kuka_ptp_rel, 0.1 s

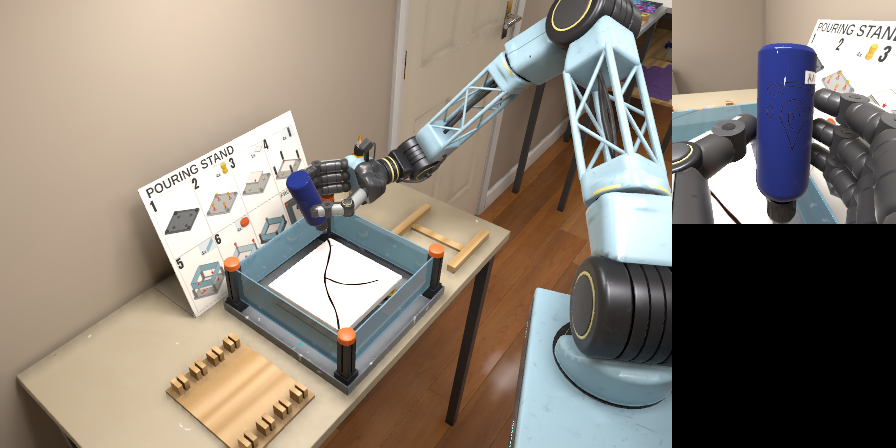R joints 78 59 36 107 59 67 -59, 640 -271 190, 63 77 -7, 77 -64 0, 47, tips 0 -36 176, 30 34 178, 0 34 178, -30 33 178. Torso joints 551. Base. Camera 251 622 897, 27 -73 -62, -94 -35 0

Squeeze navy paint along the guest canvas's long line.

PTP_REL {A1 0.08, A2 -0.08, A3 0.07, A4 0.48, A5 0.13, A6 -0.22, A7 -0.34}
GRIP(31.2)
SET_thumb({thumb_x 0.0, thumb_y 1.0, thumb_z 0.0})
SET_middle({middle_x 0.0, middle_y -1.0, middle_z 0.0})
